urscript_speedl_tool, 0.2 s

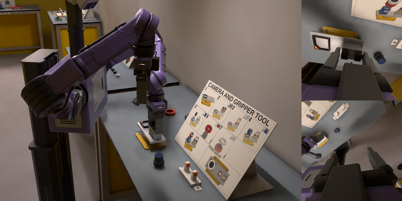R -17 374 913, 0 100 0, -9 0 -100, 94. L 26 627 1167, 0 100 0, 35 0 -94, 71. Base. Camera 723, 0 40 92, 100 -1 0

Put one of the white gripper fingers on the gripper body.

speedl(in_tool([0.000, 0.000, 0.000, 0.00, 0.00, 0.00]), a=5) # right
rq_move(0) # right
speedl(in_tool([0.002, 0.000, -0.042, 0.00, 0.00, 0.00]), a=5) # left
rq_move(64) # left
set_base([0.000, 0.000, 0.00])
